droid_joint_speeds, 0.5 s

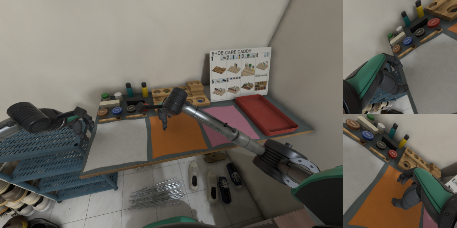R joints 39 29 -48 114 21 -90 54, 481 -66 92, 0 5 -100, 100 0 0, 50, tips 15 14 124, 24 79 125, 6 79 125, -10 40 67, -21 39 60. L joints 48 67 -56 115 49 -61 51, 492 248 91, -1 -8 -100, -100 1 1, 51, tips 15 -14 125, 24 -80 125, 6 -80 125, -10 -41 66, -21 -39 60. Torso joints 343. Base. Head -12 42. Camera 98 -17 514, 70 -16 -70, -21 -98 1

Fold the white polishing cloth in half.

[0.06, -0.45, -0.26, -0.42, -0.30, 0.07, 0.15, 0.47, 0.000, 0.000, 0.000, 0.000, 0.000, 0.000, 0.000, 0.000, 0.000, 0.000, 0.000, 0.000, 0.000, 0.000, 0.000, -0.12, -0.02, -0.06, -0.07, -0.16, 0.13, 0.04, 0.47, 0.000, 0.000, 0.000, 0.000, 0.000, 0.000, 0.000, 0.000, 0.000, 0.000, 0.000, 0.000, 0.000, 0.000, 0.000, 0.002, 0.000, 0.000, 0.000, 0.00, 0.00]
